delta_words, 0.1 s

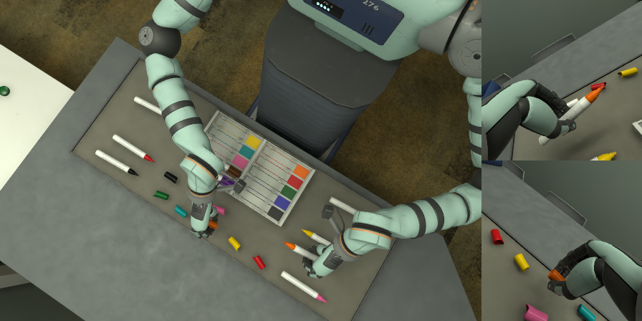R -69 1004 39, 24 96 -12, -44 0 -90, 12, tips 13 27 104, 17 51 105, 3 52 105. L 159 981 -34, -24 96 16, 43 -4 90, 11, tips 13 -27 104, 18 -50 106, 3 -51 105. Base. Camera 1893, 0 98 19, 100 0 0

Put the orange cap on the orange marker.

R up 32 away 2 tipnear 7 cw 5 tipright 21 close 12t501512496i500493497m500497499 L left 57 up 10 away 32 tipaway 14 ccw 4 tipleft 18 close 11t501487496i499510497m500504499 B500500500
